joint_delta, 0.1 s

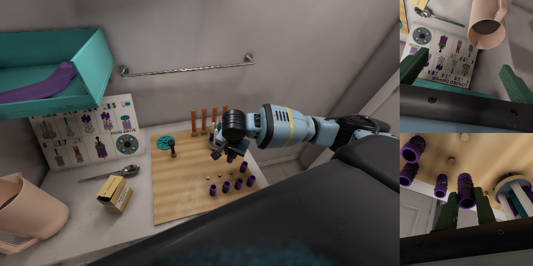R joints 67 54 -75 118 55 -95 115, 401 -289 133, 16 -20 -97, 81 59 1, 26. L joints 95 76 -52 131 -88 103 -127, 355 348 431, 42 0 -91, 0 100 0, 110. Torso joints 515. Base. Camera 90 -30 642, 65 -26 -71, -37 -93 0

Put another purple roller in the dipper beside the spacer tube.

R553462510443538473469495 B500500500
